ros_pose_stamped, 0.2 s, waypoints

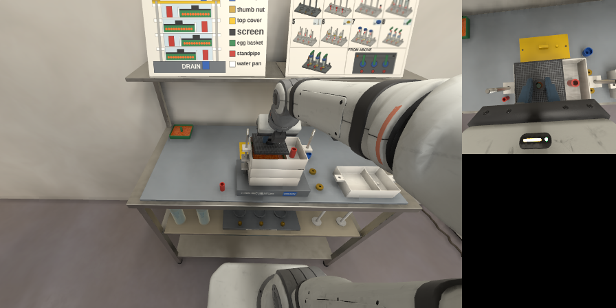R 455 33 224, 49 1 -87, 1 -100 0, 25. Base. Head 1 43. Camera 6 152 572, 73 2 -68, 2 -100 0
pose: {position: {x: 0.4546, y: 0.0335, z: 0.2241}, orientation: {x: -0.967, y: -0.005, z: -0.255, w: 0.003}}
gripper: {position: 0.0249}
base: {forward: 0.0000, left: 0.0000, turn_left: 0.000}
head: {pan: 0.025, tilt: 0.752}

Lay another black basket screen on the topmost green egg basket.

pose: {position: {x: 0.4525, y: 0.0354, z: 0.2168}, orientation: {x: -0.966, y: -0.006, z: -0.257, w: 0.004}}
gripper: {position: 0.0015}
head: {pan: 0.020, tilt: 0.751}
